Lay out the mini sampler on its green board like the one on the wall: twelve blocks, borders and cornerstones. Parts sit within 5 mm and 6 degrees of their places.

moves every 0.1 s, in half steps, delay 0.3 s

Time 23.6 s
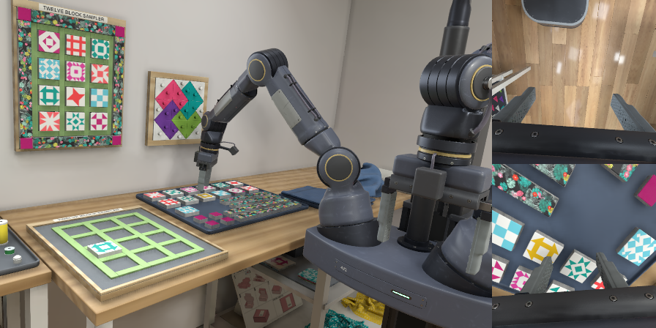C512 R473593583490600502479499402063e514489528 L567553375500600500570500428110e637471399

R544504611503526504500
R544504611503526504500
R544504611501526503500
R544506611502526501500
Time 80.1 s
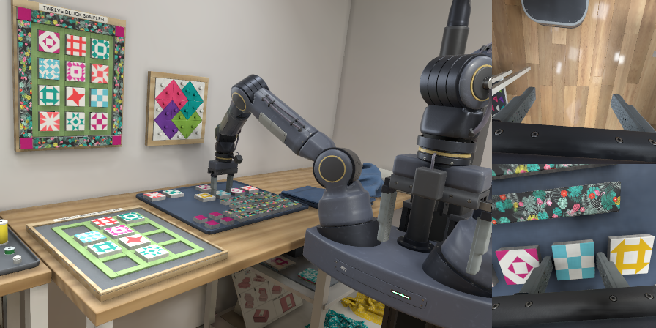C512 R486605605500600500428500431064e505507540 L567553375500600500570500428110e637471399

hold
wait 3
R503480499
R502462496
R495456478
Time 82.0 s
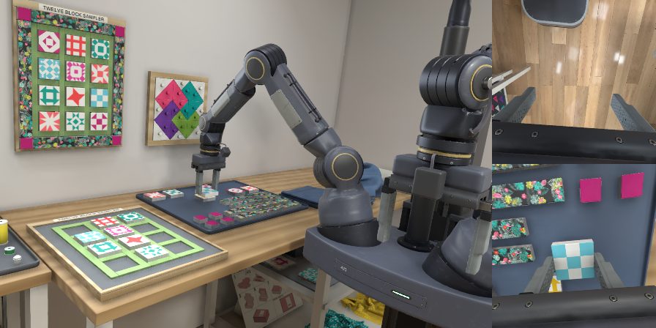C512 R474593560500600500428500430056e514484512 L567553375500600500570500428110e637471399

R472500393
R472500390
R472502390
R472504388499498502500
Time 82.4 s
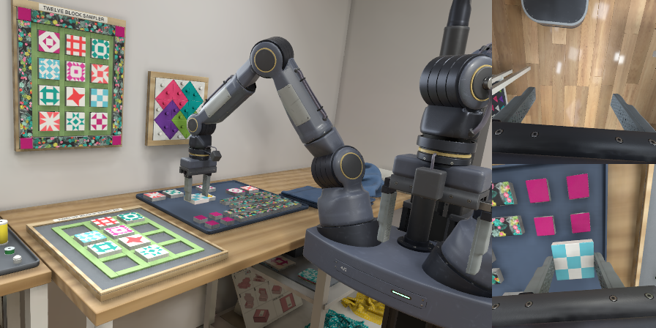C512 R468592537500600501429500430056e516482502 L567553375500600500570500428110e637471399

R473504391e496510440
R472506390
R472508390
R476510404498498499500
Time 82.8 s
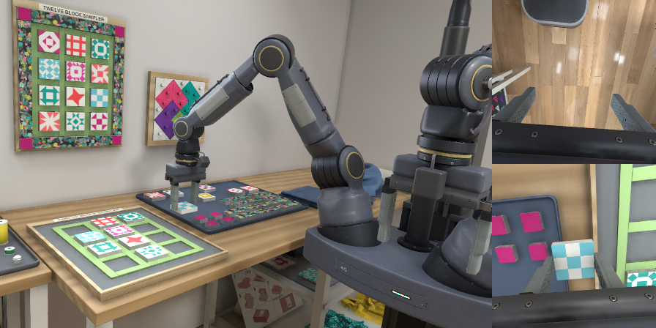C512 R462593515500600500429500429056e516482491 L567553375500600500570500428110e637471399

R480510419
R486512442
R492514458
R496510480
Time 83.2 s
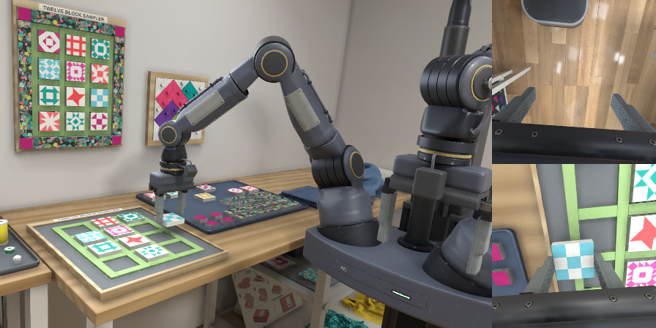C512 R456595494500600500430500429056e515486480 L567553375500600500570500428110e637471399

hold
hold
hold
hold
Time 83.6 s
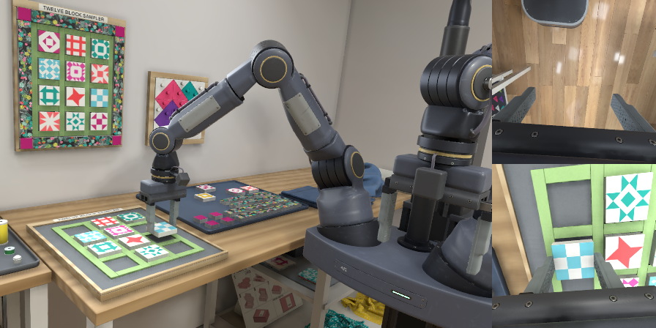C512 R454598486500600500430500428056e514488477 L567553375500600500570500428110e637471399

R501508503
R499516502
R500520500
R500516500500500500510
R502510501500500500507
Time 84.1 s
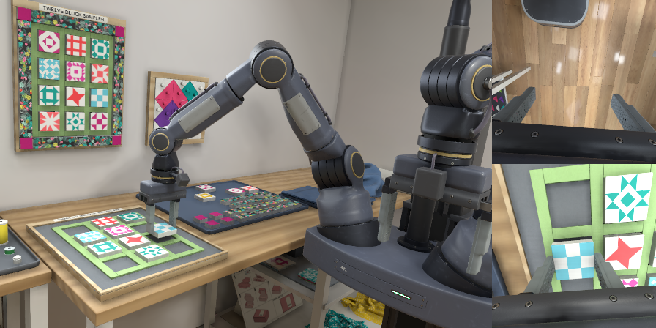C512 R454599486500600500430500428056e513489477 L567553375500600500570500428110e637471399

hold
hold
hold
hold
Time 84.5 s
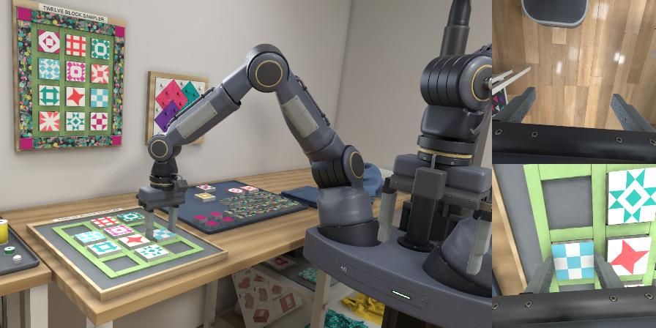C512 R454602486500600500430500429056e511491477 L567553375500600500570500428110e637471399

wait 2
R503482499
R505466504
R513462524
R522472551
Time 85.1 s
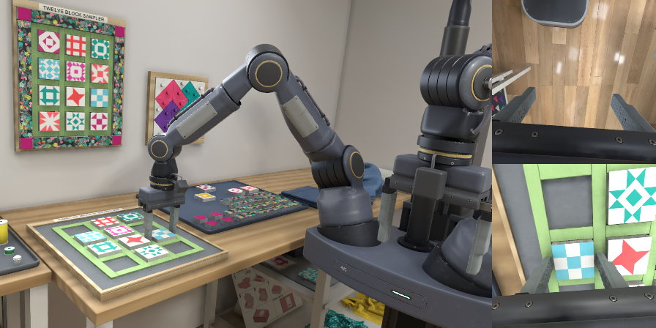C512 R454602486500600500430500429063e512490477 L567553375500600500570500428110e637471399

R533482578
R540484595500502500500
R545488604
R545490607
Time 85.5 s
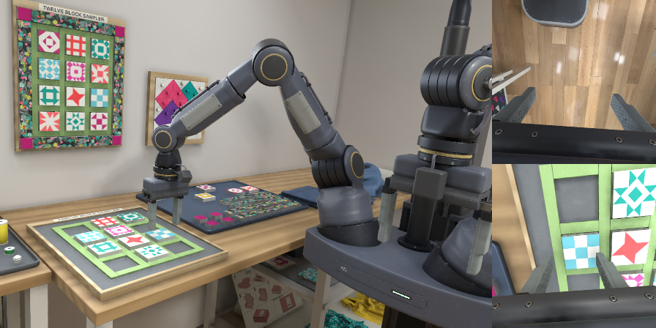C512 R457596493500600500430500429063e515485483 L567553375500600500570500428110e637471399

R545492607
R545492607
R545494607502502501500e510492547
R547494608e507496544
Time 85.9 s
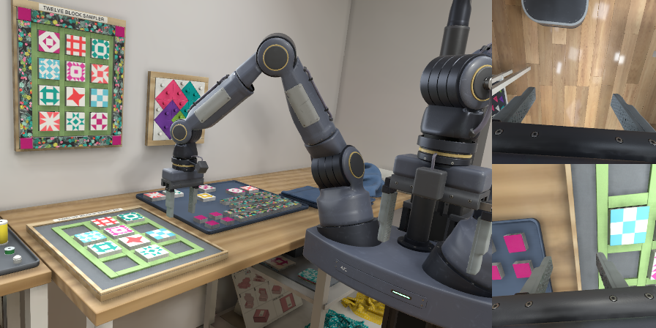C512 R465594514500600500430500429063e518480495 L567553375500600500570500428110e637471399

R545494604
R546496605
R544498606
R545498609500502500500
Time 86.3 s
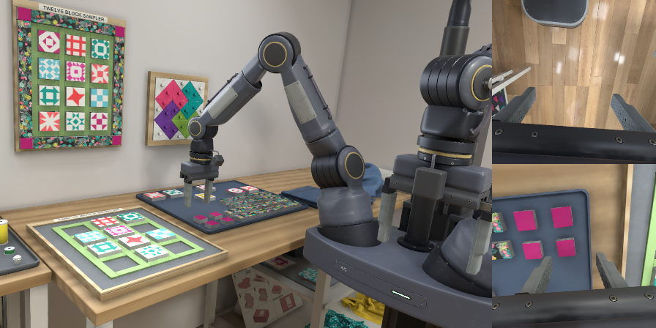C512 R474593536500600500429500430063e521479505 L567553375500600500570500428110e637471399

R545498604
R545498607
R545500607
R546502605
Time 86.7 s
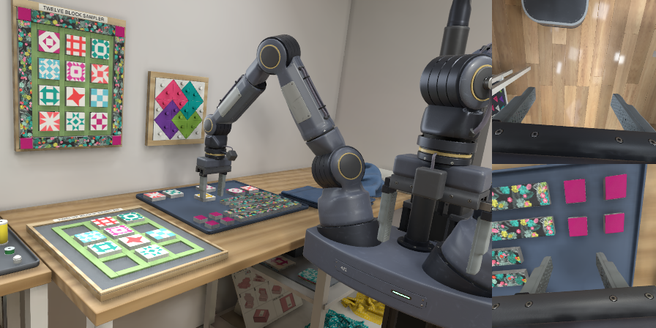C512 R483593557500600500428500430063e519481515 L567553375500600500570500428110e637471399

R546502605
R547502608500502500500
R545502607
R545504604
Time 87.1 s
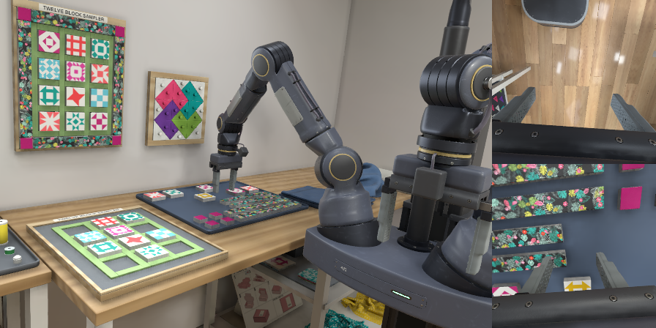C512 R492593579500600500428500430063e516486524 L567553375500600500570500428110e637471399

R546506605
R545508607502502501500e491558569
R546510605
R544512602
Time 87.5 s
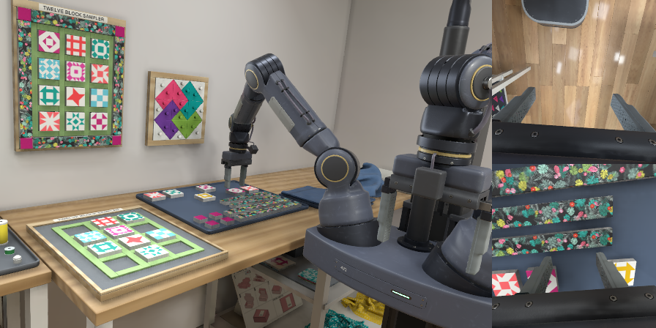C512 R501594601500600499428500431063e512496538 L567553375500600500570500428110e637471399

R540514591
R534516575
R525518554
R517518537
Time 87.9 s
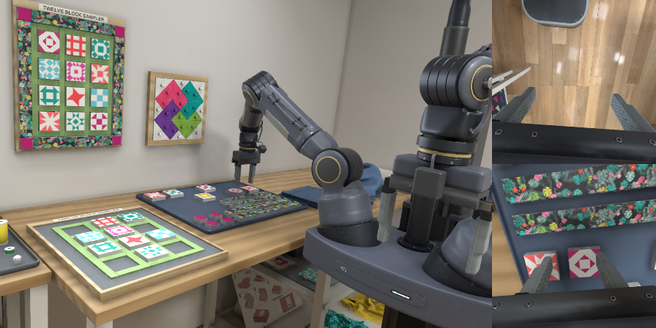C512 R510596623500600500427500431063e513508553 L567553375500600500570500428110e637471399

R507510517
hold
hold
hold
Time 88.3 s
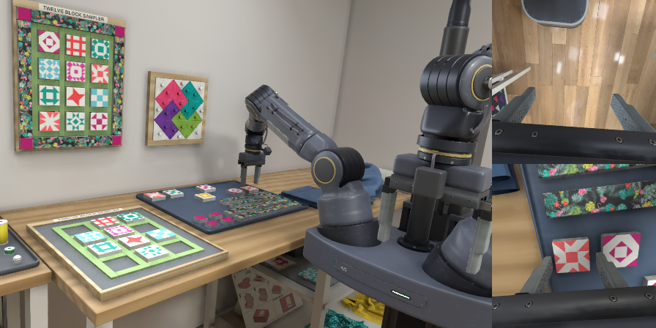C512 R514600633500600500427500431063e516515560 L567553375500600500570500428110e637471399

hold
hold
R501500498
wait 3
R501508498
R501516498500502500500
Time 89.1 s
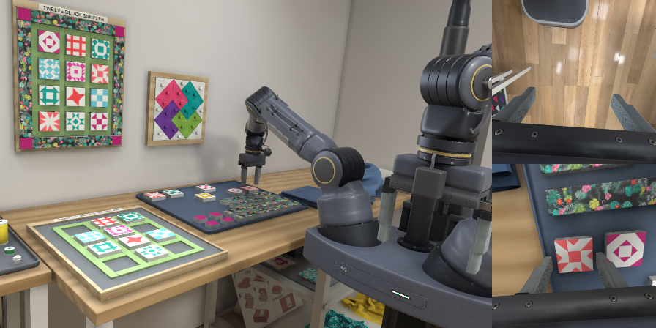C512 R514601633500600500427500431063e516515559 L567553375500600500570500428110e637471399

R501522498
R502518501
R502510501
hold
hold
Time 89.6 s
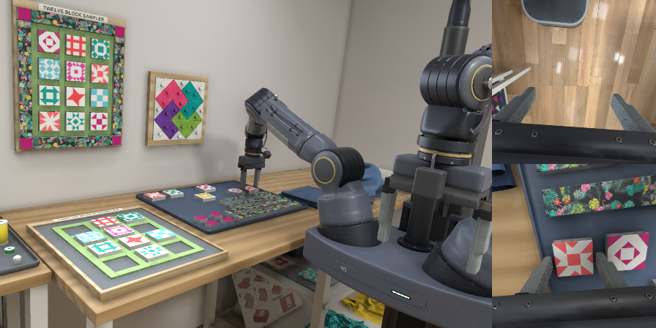C512 R514604633500600500427500432063e515517560 L567553375500600500570500428110e637471399

R501498498500500500488
hold
hold
hold
hold
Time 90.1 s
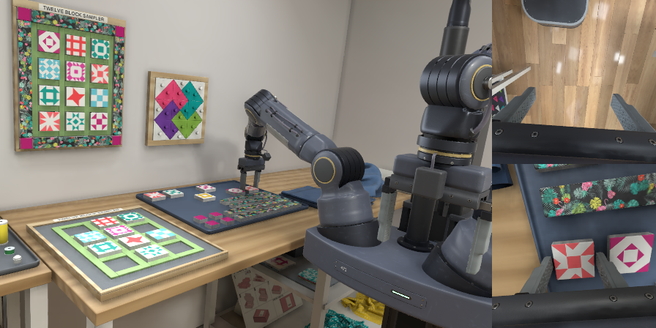C512 R514605633500600500427500432062e515517560 L567553375500600500570500428110e637471399

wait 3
R503480499
R500462496
R491456478
R478464454
R462472428e475452441
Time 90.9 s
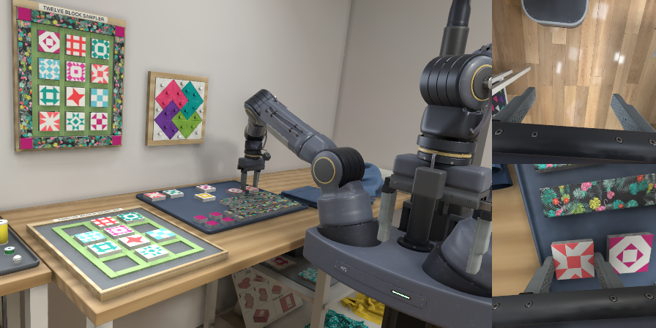C512 R514603633500600500427500432056e516515559 L567553375500600500570500428110e637471399

R450476411500498500500e475446428
R443482398e481444421
R445484395e489446423
R447488396
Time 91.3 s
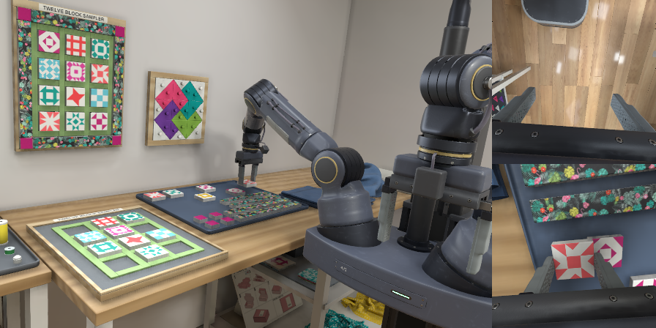C512 R508596622500600500427500432056e512505548 L567553375500600500570500428110e637471399

R445488395498498499500
R445492395
R446494397
R445494395
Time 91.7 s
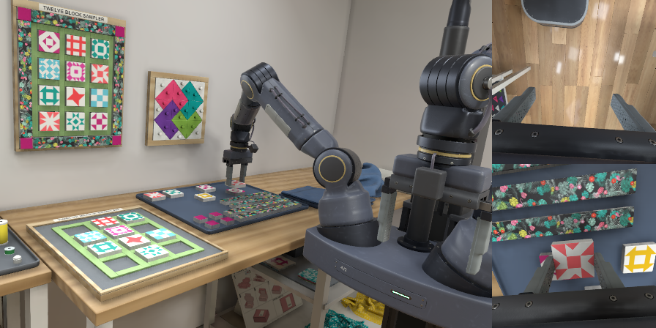C512 R496594601500600501427500431056e511494533 L567553375500600500570500428110e637471399

R445494395
R445496395500498500500
R444498397e502484445
R446498397e499490448
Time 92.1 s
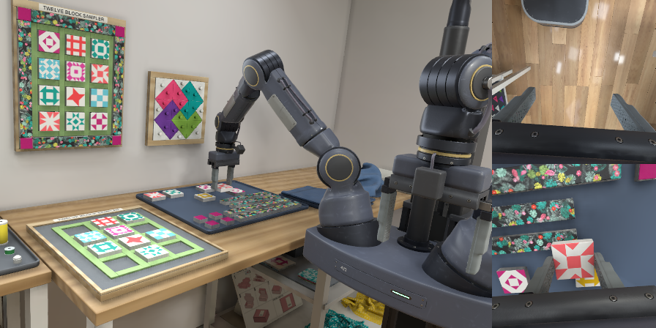C512 R485592580500600500428500431056e513488521 L567553375500600500570500428110e637471399

R446498397e498494450
R447500398499498502500e495498451
R445500395
R445502395
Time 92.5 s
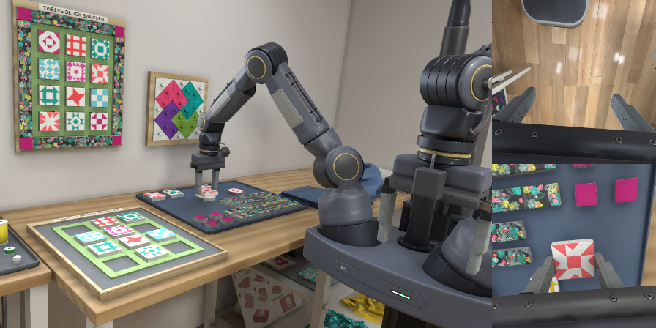C512 R473592558500600501428501430056e513485510 L567553375500600500570500428110e637471399

R443502394
R445504399
R444504397
R445506395500498500500
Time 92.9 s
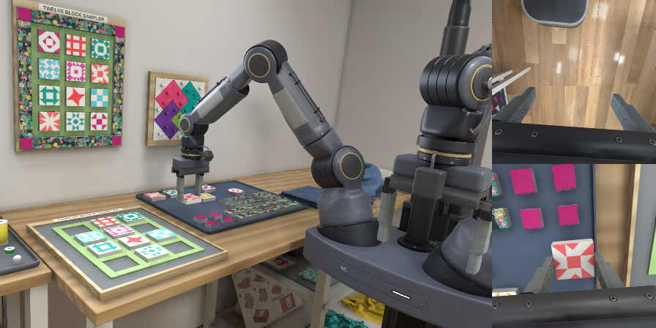C512 R461593537500600500429500430056e511486500 L567553375500600500570500428110e637471399

R446508397
R452510407
R459510424
R471510446
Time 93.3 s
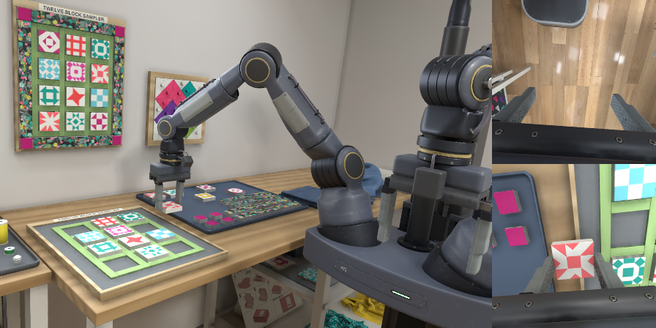C512 R449594516500600501429501429056e507491489 L567553375500600500570500428110e637471399

R481512462
R492508480
hold
hold
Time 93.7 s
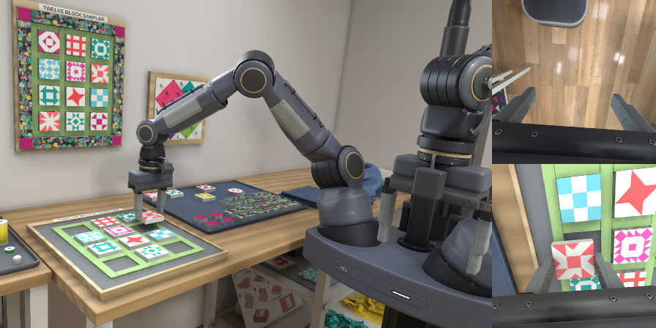C512 R441597501500600501429501429056e504496483 L567553375500600500570500428110e637471399

hold
hold
hold
R503498504
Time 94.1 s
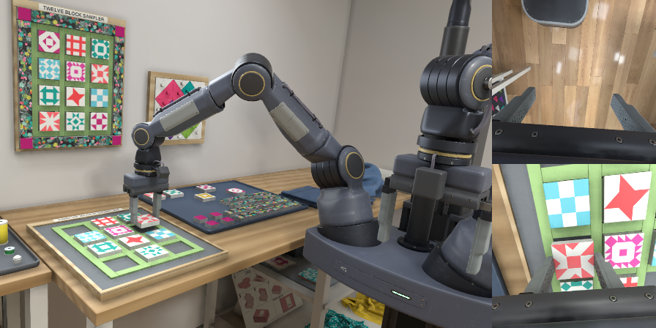C512 R440598500500600501429500429056e504496482 L567553375500600500570500428110e637471399

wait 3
R503508499
R504516497
R503520499
R502516501500498500510
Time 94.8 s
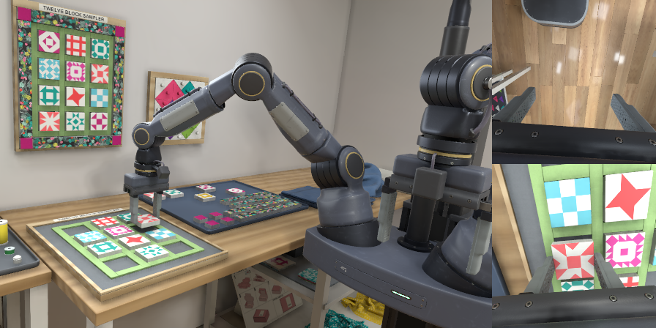C512 R440598500500600501429500429056e504496482 L567553375500600500570500428110e637471399

R502510501500498500508e494510495
Re496506494
hold
hold
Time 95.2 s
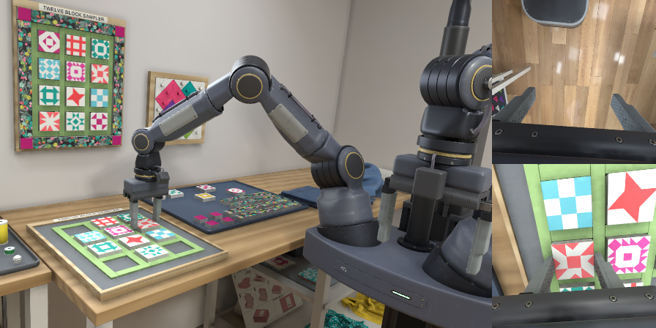C512 R441602500500600501430500429056e502498482 L567553375500600500570500428110e637471399

hold
R502482501
R504466506
R509462527
R516470553
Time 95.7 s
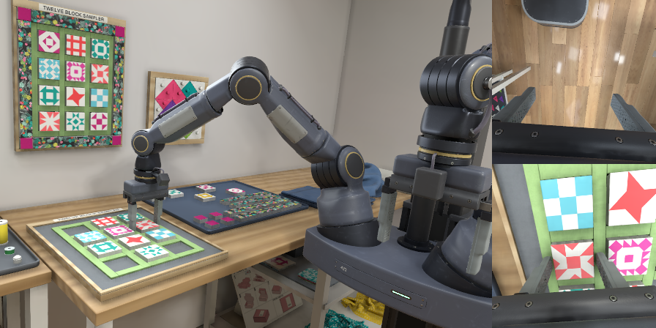C512 R441602500500600501430501428064e503498482 L567553375500600500570500428110e637471399

R522478582
R526482602
R529486613
R531490613500502500500
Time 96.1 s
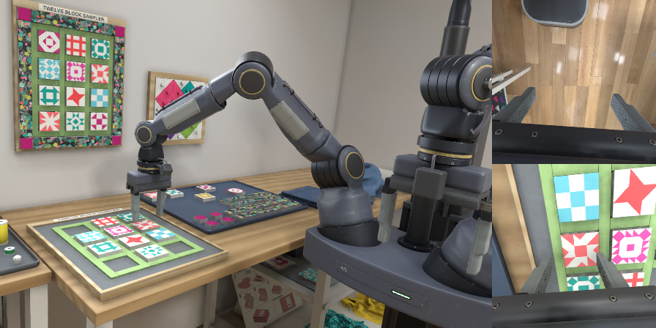C512 R442596507500600501430500428064e505494487 L567553375500600500570500428110e637471399

R531492613e496500549
R529492613e494504548
R530494615e494508553
R529494613e492510556
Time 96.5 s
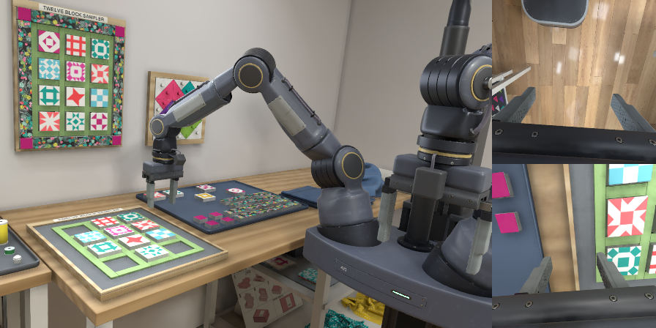C512 R448593529500600500430500429064e505492498 L567553375500600500570500428110e637471399

R530496615e491516556
R530498615e488520556
R531500613e489526559
R529500613e491530560
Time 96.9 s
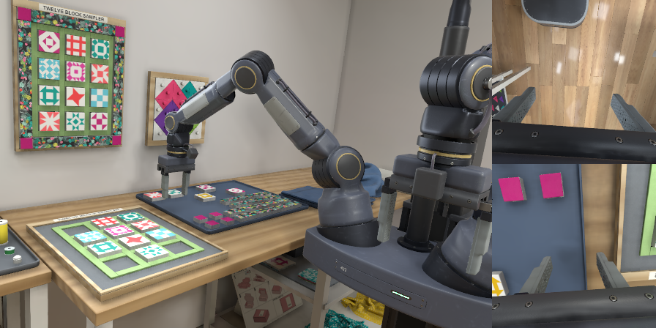C512 R454592552500600500429500429064e504494509 L567553375500600500570500428110e637471399

R531502613e491536564
R530502611e491540564
R529504613
R529508613
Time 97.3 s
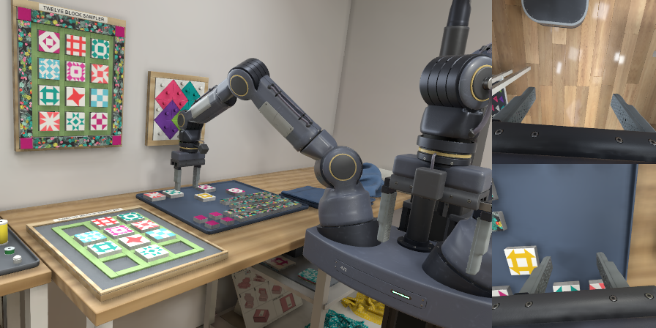C512 R459593576500600500430500429064e502500522 L567553375500600500570500428110e637471399

R529510613
R530514611
R527516598
R523518580
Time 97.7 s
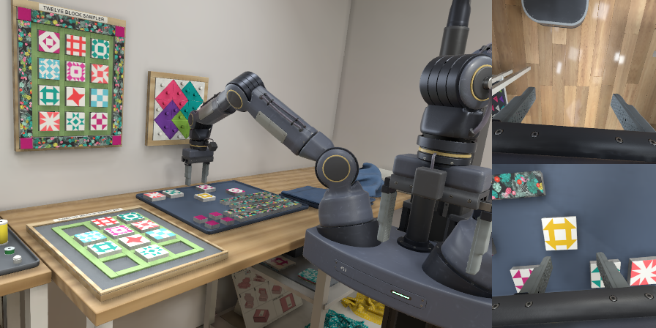C512 R465594599500600500430500429064e501510537 L567553375500600500570500428110e637471399

R516518557
R510520538
R506512519
R504504506
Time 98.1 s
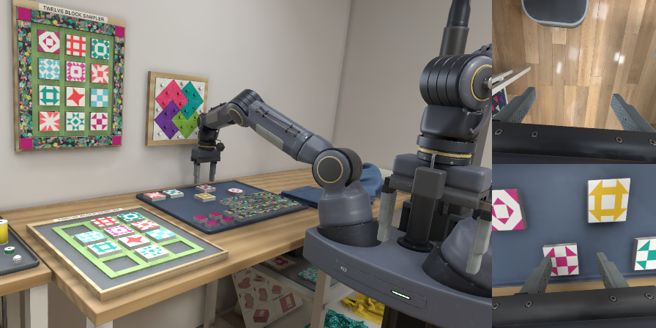C512 R470598618500600500430500429064e504522551 L567553375500600500570500428110e637471399

hold
hold
hold
hold
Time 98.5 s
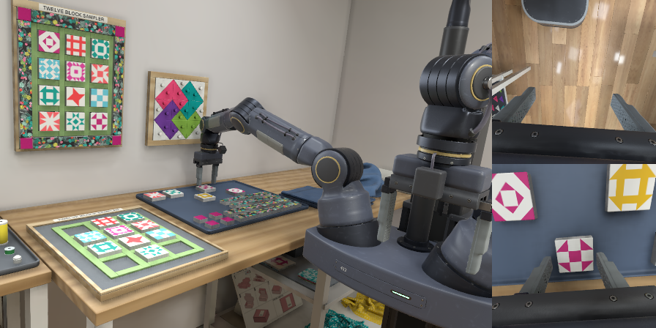C512 R471600622500600500430500429064e505524553 L567553375500600500570500428110e637471399

hold
R501498498
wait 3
R504508500
R505518498
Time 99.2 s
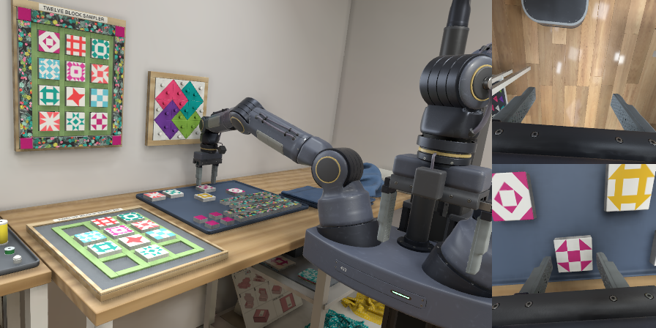C512 R470600621500600500430500429064e504524553 L567553375500600500570500428110e637471399

R504522497
R501518498
R503510499
hold
R502498501
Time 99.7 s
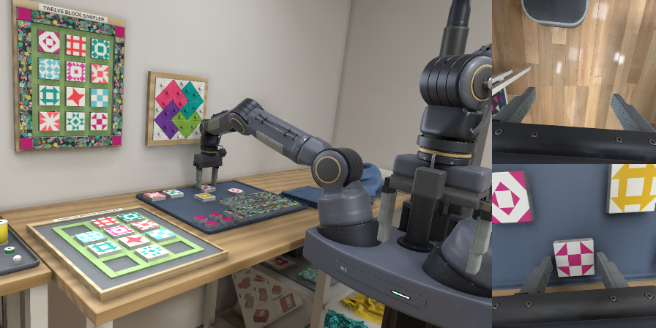C512 R471604621500600500430500429064e504526553 L567553375500600500570500428110e637471399

R502498501500500500487
hold
hold
hold
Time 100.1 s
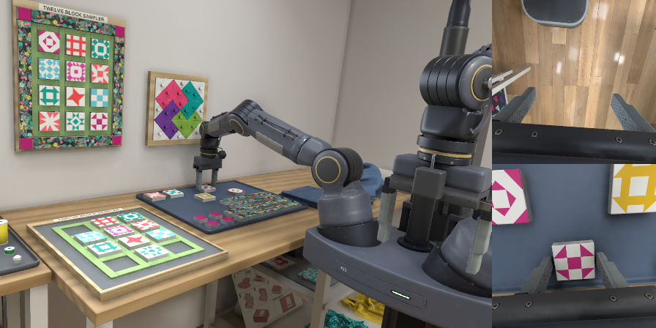C512 R471605621500600500430500429064e504526553 L567553375500600500570500428110e637471399

hold
hold
R503478499
R503462495
R502454474
